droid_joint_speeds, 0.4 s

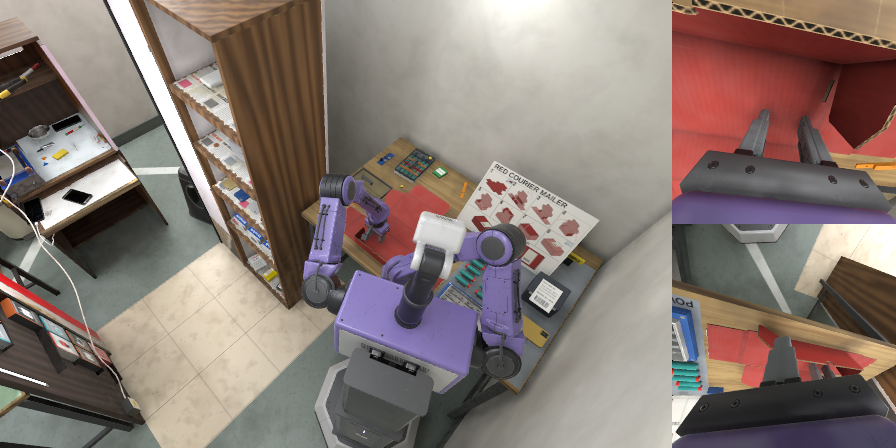R joints 143 -13 60 124 -69 -44 128, 300 70 244, 32 9 -94, -15 99 4, 0. L joints 125 11 15 100 -32 -28 17, 518 188 157, 13 -6 -99, 41 91 0, 41. Torso joints 794. Base. Camera -334 40 1442, 54 21 -82, 37 -93 0

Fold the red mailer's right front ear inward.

[0.00, 0.00, 0.00, -0.01, 0.00, 0.00, -0.01, 1.00, 0.01, -0.02, 0.00, 0.01, 0.01, 0.00, 0.01, 0.55, 0.000, 0.000, 0.000, 0.000]
